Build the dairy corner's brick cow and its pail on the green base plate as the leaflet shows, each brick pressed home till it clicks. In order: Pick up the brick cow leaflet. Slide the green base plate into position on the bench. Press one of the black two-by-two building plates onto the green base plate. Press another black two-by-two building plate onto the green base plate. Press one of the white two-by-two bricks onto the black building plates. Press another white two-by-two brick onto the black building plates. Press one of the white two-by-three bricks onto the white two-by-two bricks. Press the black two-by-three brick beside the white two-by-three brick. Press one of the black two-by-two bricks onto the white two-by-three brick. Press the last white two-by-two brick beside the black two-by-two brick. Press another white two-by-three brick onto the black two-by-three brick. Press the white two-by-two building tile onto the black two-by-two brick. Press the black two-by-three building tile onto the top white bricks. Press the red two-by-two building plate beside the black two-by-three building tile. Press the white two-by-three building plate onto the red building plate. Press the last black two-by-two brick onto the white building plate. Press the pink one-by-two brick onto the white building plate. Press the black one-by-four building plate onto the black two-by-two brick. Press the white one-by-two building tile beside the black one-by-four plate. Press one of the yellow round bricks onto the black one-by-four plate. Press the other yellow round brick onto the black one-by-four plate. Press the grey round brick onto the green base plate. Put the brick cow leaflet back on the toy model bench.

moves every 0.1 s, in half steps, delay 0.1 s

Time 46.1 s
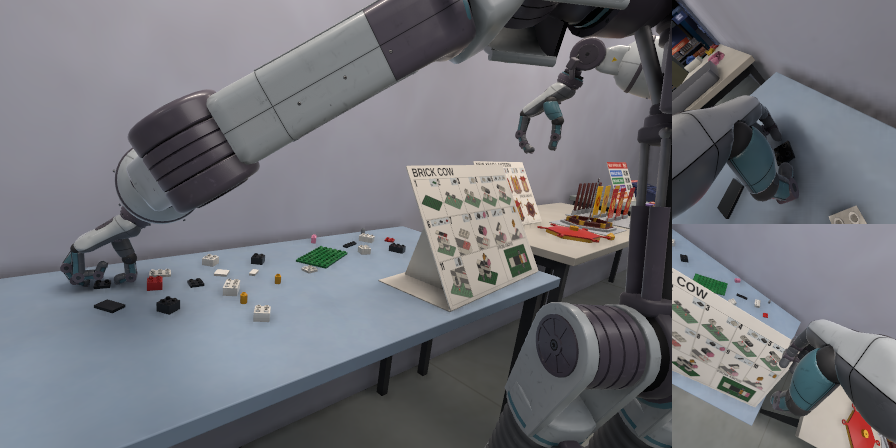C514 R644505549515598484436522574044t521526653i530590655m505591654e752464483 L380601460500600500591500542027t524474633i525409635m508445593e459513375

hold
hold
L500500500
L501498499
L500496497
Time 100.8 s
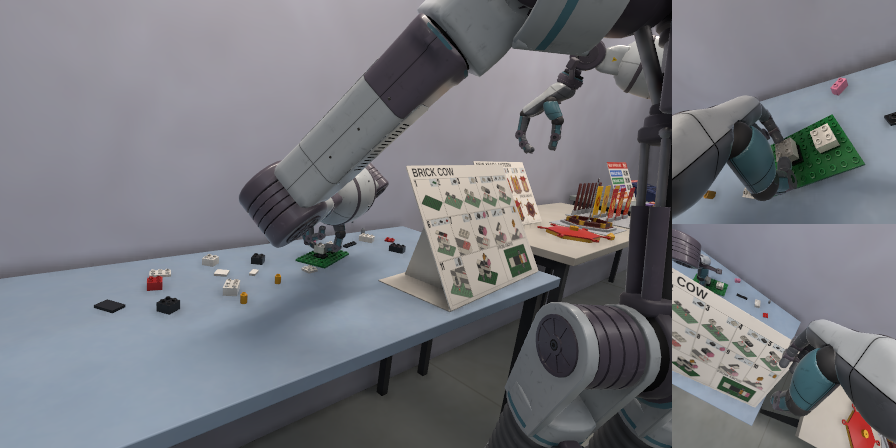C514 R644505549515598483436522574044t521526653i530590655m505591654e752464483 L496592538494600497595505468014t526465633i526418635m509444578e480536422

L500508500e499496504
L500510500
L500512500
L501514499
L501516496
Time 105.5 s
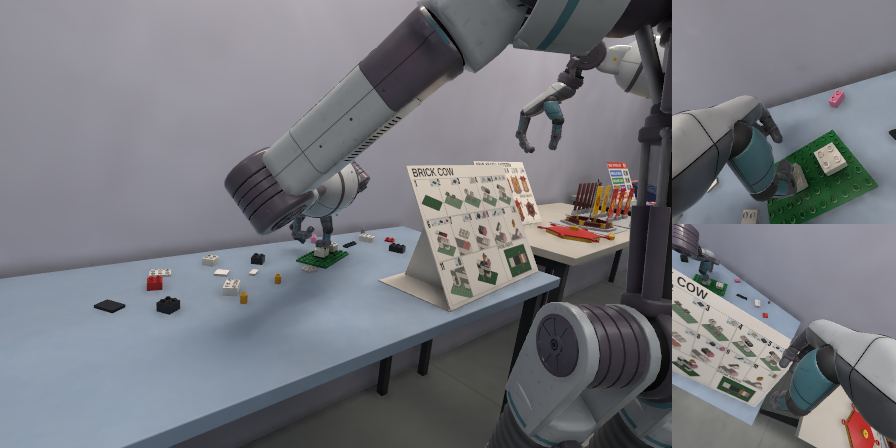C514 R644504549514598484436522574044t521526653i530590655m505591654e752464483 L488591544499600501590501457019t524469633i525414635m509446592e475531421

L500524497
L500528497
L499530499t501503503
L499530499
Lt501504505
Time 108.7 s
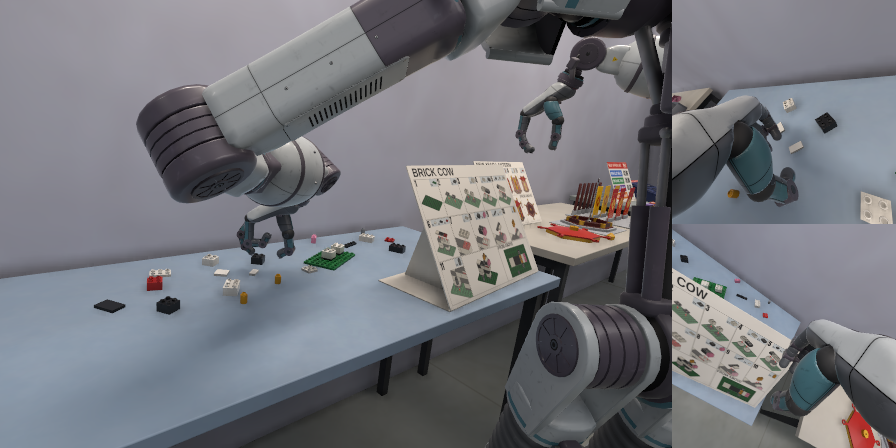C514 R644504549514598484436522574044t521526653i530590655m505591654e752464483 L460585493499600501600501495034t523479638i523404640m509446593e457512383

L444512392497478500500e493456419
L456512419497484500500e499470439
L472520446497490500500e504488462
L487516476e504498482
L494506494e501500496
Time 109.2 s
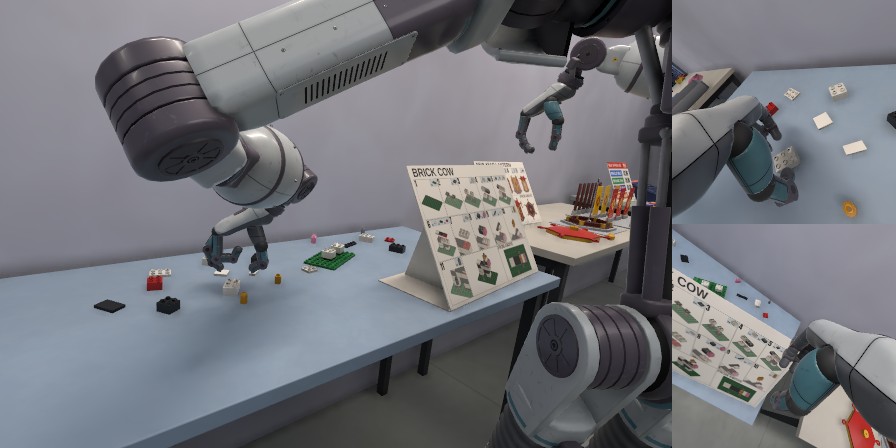C514 R644504549514598484436522574044t521526653i530590655m505591654e752464483 L449588471500600501600500510034t523479638i523404640m509446593e456502365

Le500500500
hold
L501502499t500499498i500501498
L497514494t501495495i502505495
L492524492499498499500i501505495
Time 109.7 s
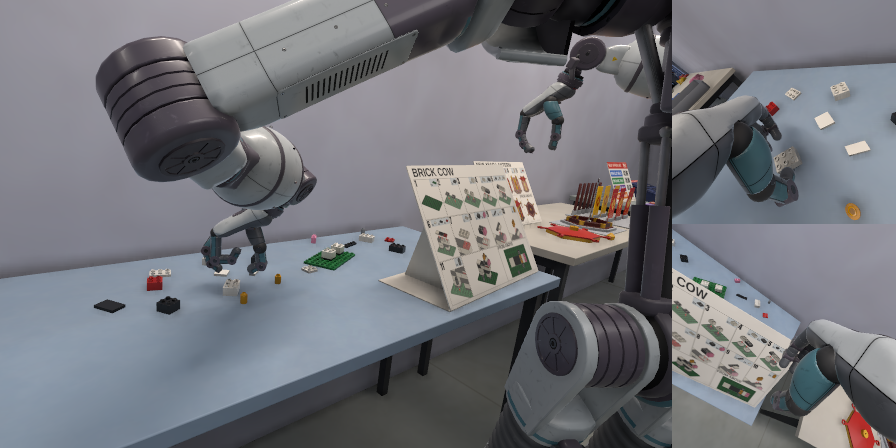C514 R644505549515598484436522574044t521526653i530590655m505591654e752464483 L448589471499600500599501510033t523479637i524405639m509446593e456502364

L490534493t501496497i501504497
L493538496t500498499i500503499e507514501
L497534497i501505500e506512503
L499528499t500498500i501505500e506512503
L500516500t500496500i501505500e504508501
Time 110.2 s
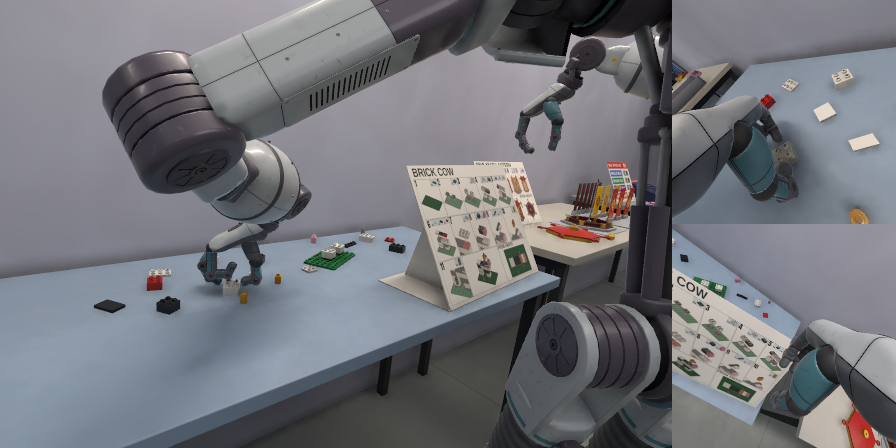C514 R644505549515598483436522574044t521526653i530590655m505591654e752464483 L447597470500600499599500511024t524474633i525413635m509446593e458505364

Lt500495500i500505500e501502499
Li500505500
Lt500497500i500505500
L500502500500498500500t500499500i500502500
Lt501497498i501504498m500500499
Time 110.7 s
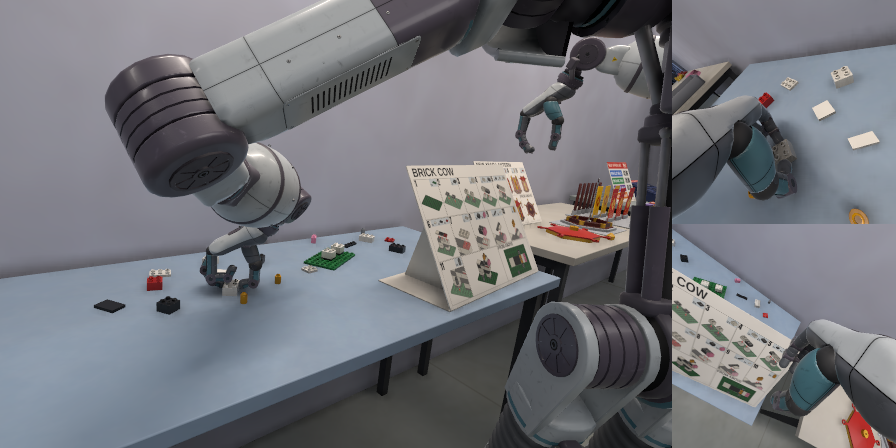C514 R644505549515598484436522574044t521526653i530590655m505591654e752464483 L447599470500600500599500511016t524469634i526419635m509446593e458506364

Lt501491496i502509495m500500496
Lt502486495i503514493
L500498500t501487496m500500496
L500482500t501486495i503516493m500500496
L503466503t501486495m500500496
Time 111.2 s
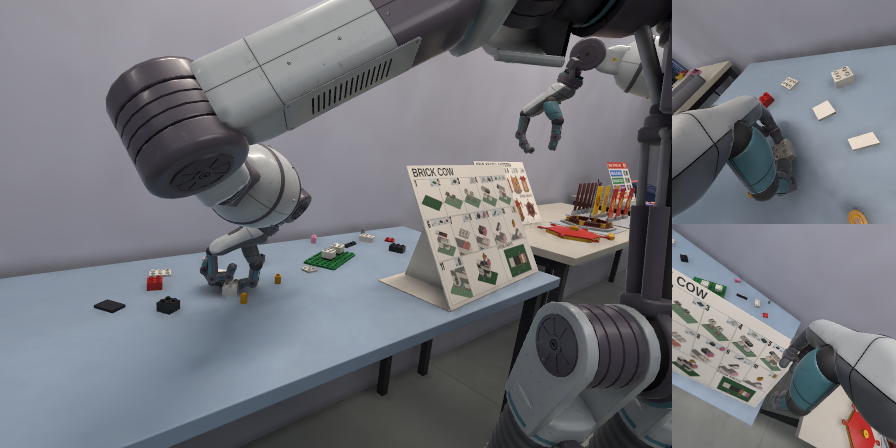C514 R644505549515598483436522574044t521526653i530590655m505591654e752464483 L447598470500600500599500512013t525466633i527420635m509446588e458507365

L514466517500502500500i502516493m500500496
L530474538500506500500e493504530
L549482567500510500500m500500496e497522557
L564484586499514499500
L572488598499516499500m500500496
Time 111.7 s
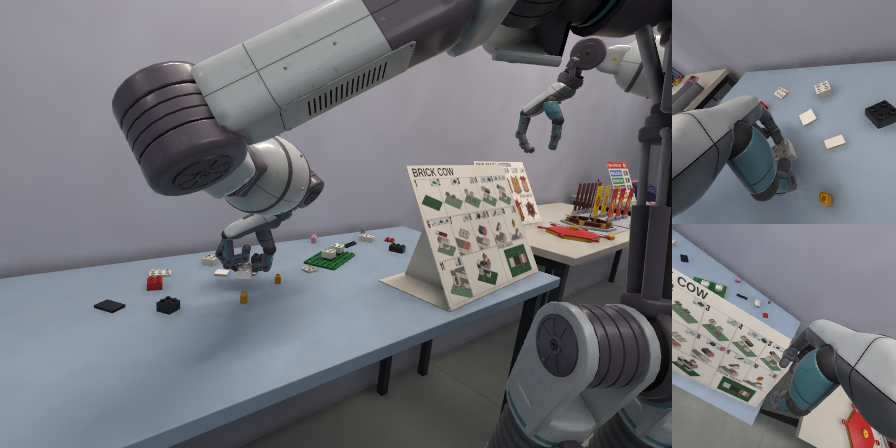C514 R644504549515598484436522574044t521526653i530590655m505591654e752464483 L455591480500600500600500506013t525466633i526420635m509446582e457507370

L575488600500518500500
L575488600500520500500m500499498
L576488599501522499500e525546585
L576488599501522499500e528540585
L575488600501522499500e534540588
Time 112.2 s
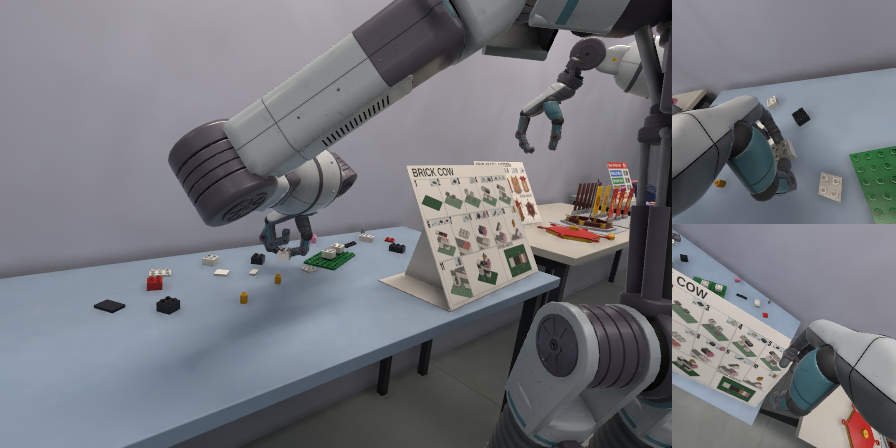C514 R644505549515598483436522574044t521526653i530590655m505591654e752464483 L475587507500600499599500488013t525466633i526420635m509445579e463521393

L575486603501522499500e539538588
L576490599501522499500e542534588
L576488602501520499500e545530591
L575490601501518499500e548526591
L571496591501514499500e548522582
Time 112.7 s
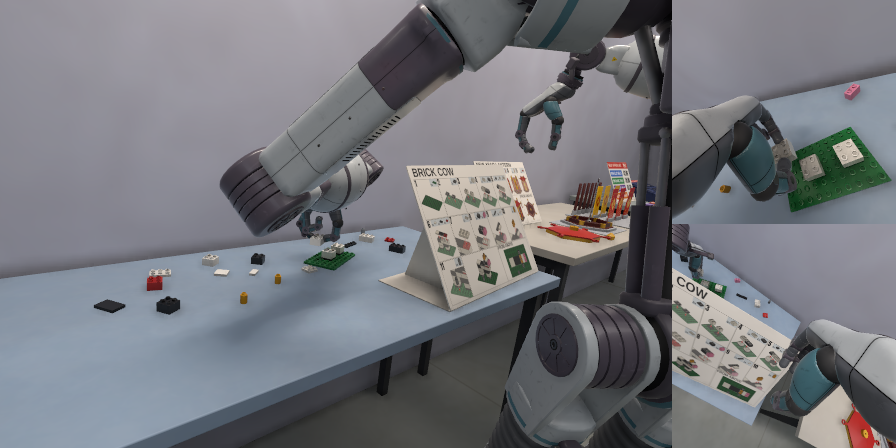C514 R644505549515598483436522574044t521526653i530590655m505591654e752464483 L498583538501600498595499467013t525466633i526420635m509445579e476532423

L561502581503512500500e545516571
L541516555503508500500
L523528528501504499500
L508524508501502499500
L501510501
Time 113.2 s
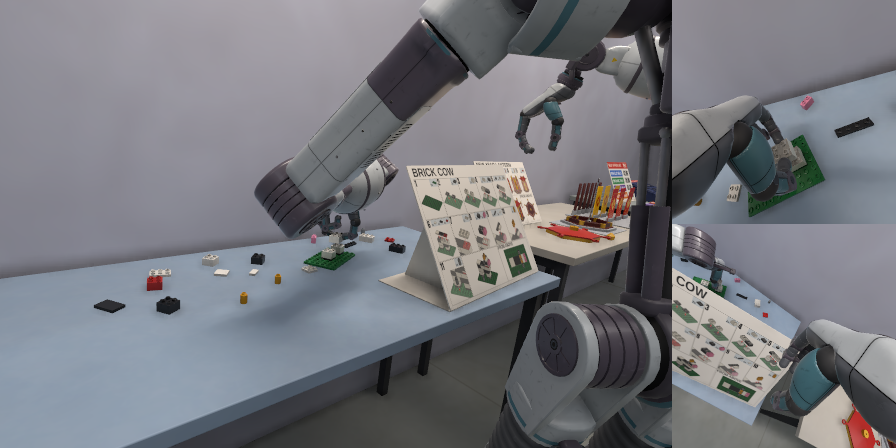C514 R644505549515598483436522574044t521526653i530590655m505591654e752464483 L508587551501600499592499461013t525466633i526420635m509445579e485536434

hold
hold
L501504499501502501500
L503508500
L501512499500502503500
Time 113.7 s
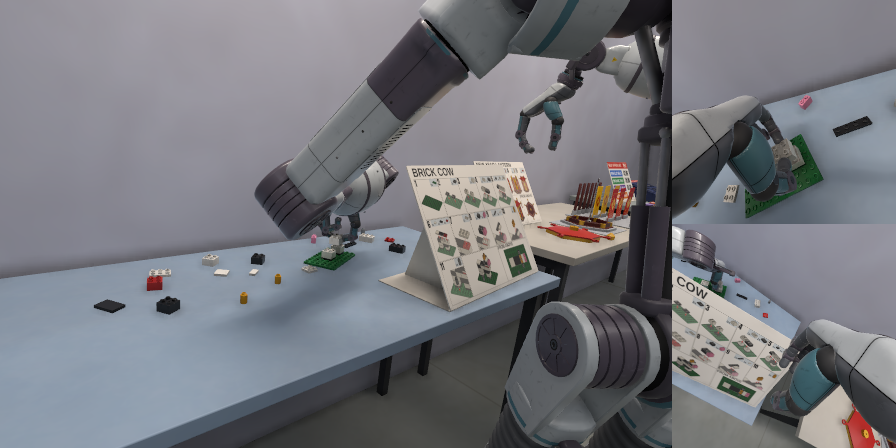C514 R644505549515598483436522574044t521526653i530590655m505591654e752464483 L508587551500600500592500460013t525466633i526420635m509445579e485536433

L500512500
L500512500
L500512500
L500516497
L500520497
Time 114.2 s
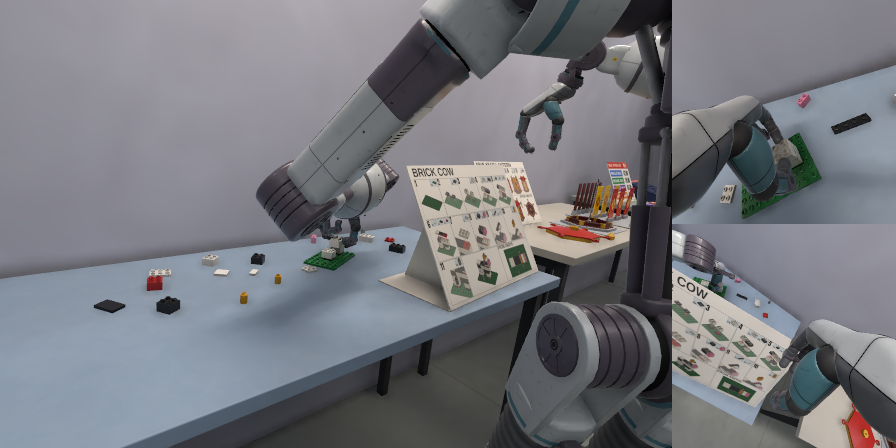C514 R644505549514598484436522574044t521526653i530590655m505591654e752464483 L508589551499600500592501460013t525466633i526420635m509445579e485536433

L501522499
L501524499
hold
L500522497
hold
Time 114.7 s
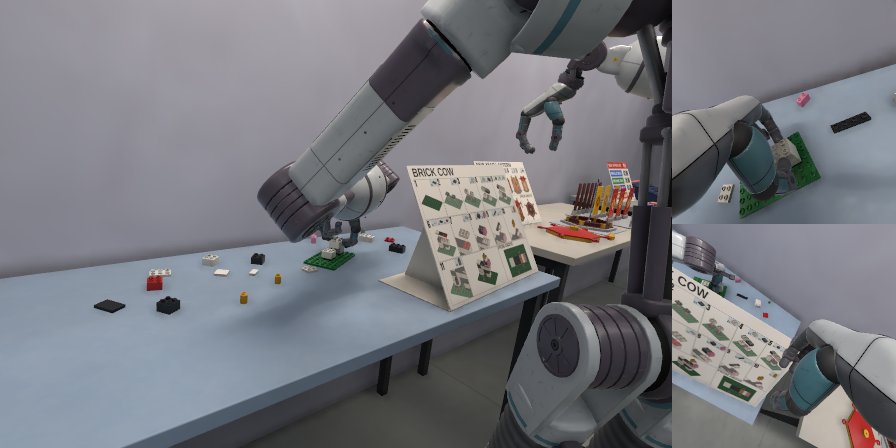C514 R645505548514598483436522574044t521526653i530590655m505591654e752464483 L508590551499600501592501460013t525466632i526419635m509445579e486537433

hold
L499510499t501490497i502513496
L499502499t500496499i500505499
L500500500t500501500i499500500
Li500499500
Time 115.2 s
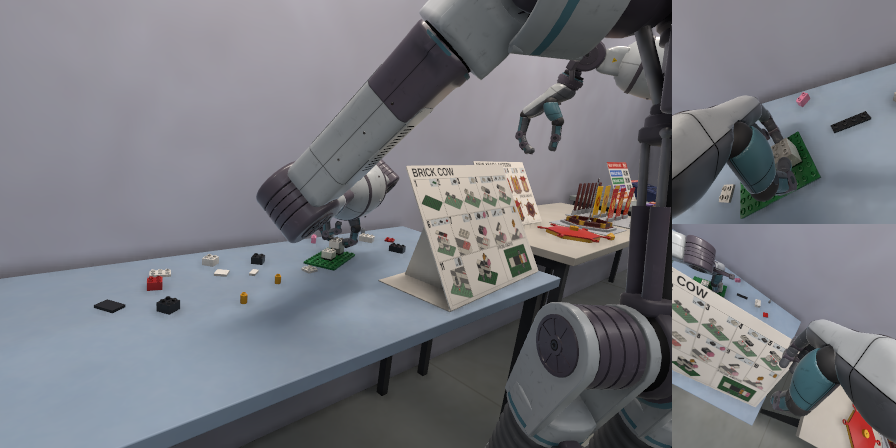C514 R644505549515598483436522574044t521526653i530590655m505591654e752464483 L508590551499600500592501460014t525466633i526419635m509445579e486537433

Lt500501500
Lt500501500i500499500
Lt500504500i500497500
L499498499t500508502i499492500m500501504
L500476500500502500500t499511503i498489501m500501508
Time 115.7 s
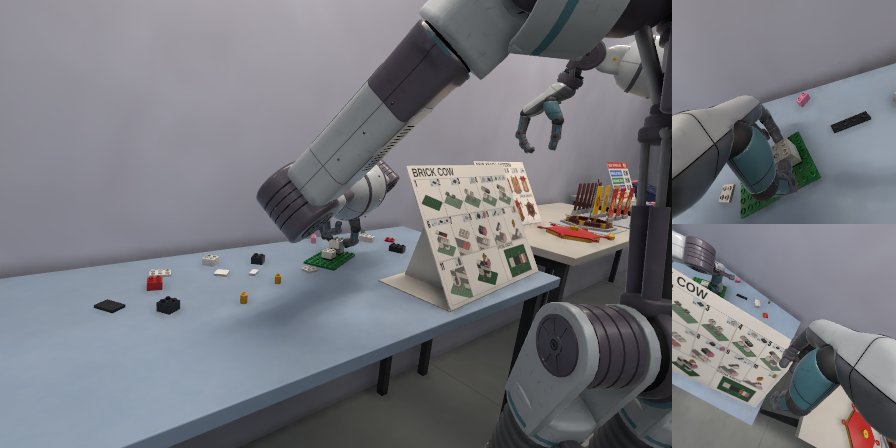C514 R644505549515598484436522574044t521526653i530590655m505591654e752464483 L508590551499600500592501460021t525471633i526414635m509445580e486537433

L501452501500506500500t498508506i498490505m500502509e480482506
L507436504500516500500t499504504m500500508e472472506
L516436507499528499500m500499506e469470503
L525444514500532500500t499500500m500499504e475474506
L534460517500534500500
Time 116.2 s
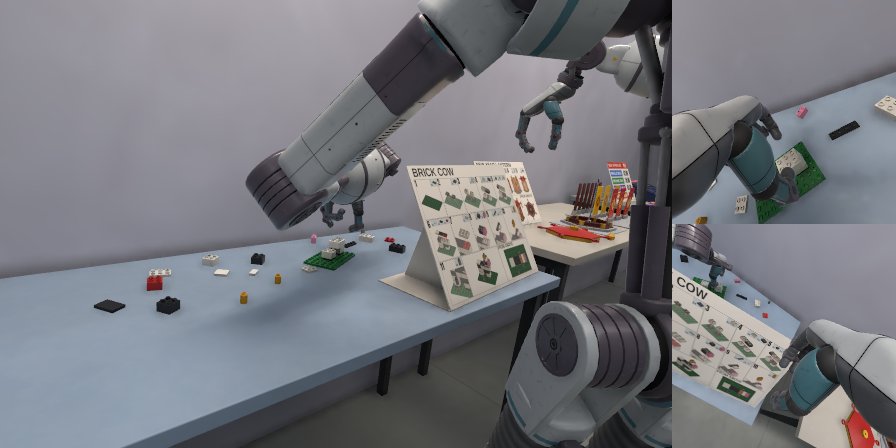C514 R644504549515598484436522574044t521526653i530590655m505591654e752464483 L511576552499600500585501447034t524479638i524404640m509446591e480532434

L541472521499536499500t500501500m500500501
L545478526500538497500t501500500
L551486528500542497500
L555494530501548499500
L559498531501550499500
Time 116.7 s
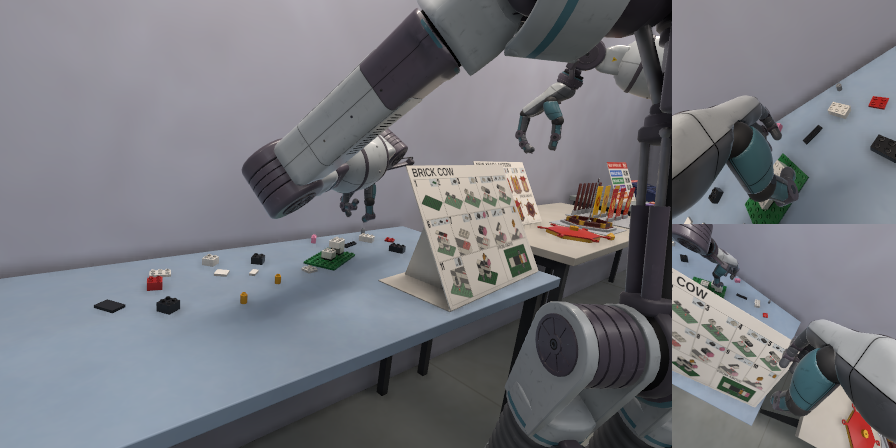C514 R644505549515598483436522574044t521526653i530590655m505591654e752464483 L522570559499600500561500421033t523479638i524404640m509446592e478528437

L558500533500550497500e493482521
L559500534500552497500
L557500534501552499500
L557504531501550496500
L555508530501548496500
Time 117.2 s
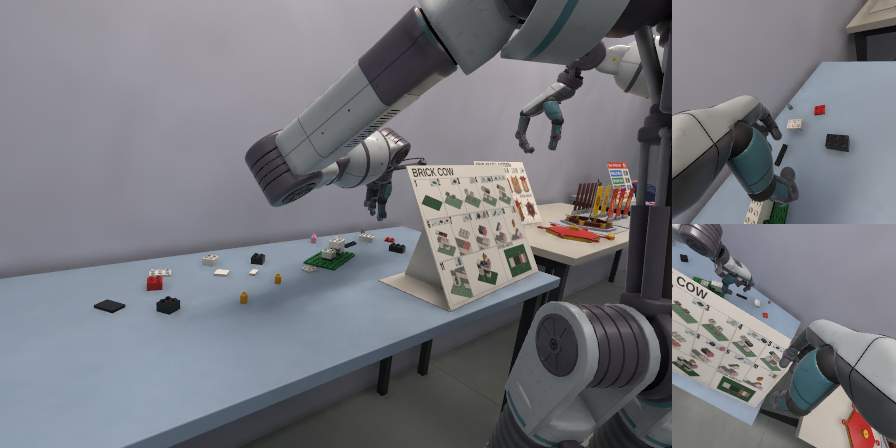C514 R644505549515598483436522574044t521526653i530590655m505591654e752464483 L538570568498600500517500402033t524479638i524404640m509446592e477524444

L551512531501546496500
L548520528500542497500
L542526526500538497500
L538534521501536499500
L530544518501534499500e510496521
